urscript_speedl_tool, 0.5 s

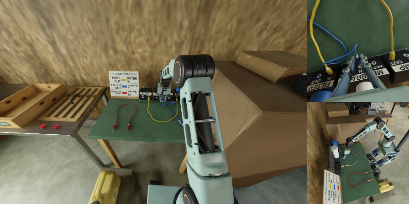R 82 554 677, 1 95 30, -100 0 5, 17. Base. Head 3 41. Camera 615, 0 65 76, 100 0 0

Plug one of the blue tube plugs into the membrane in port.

speedl(in_tool([-0.032, -0.002, 0.010, 0.00, -0.02, 0.00]), a=5)
rq_move(255)
set_base([0.000, 0.000, 0.000])
set_head([0.00, 0.00])
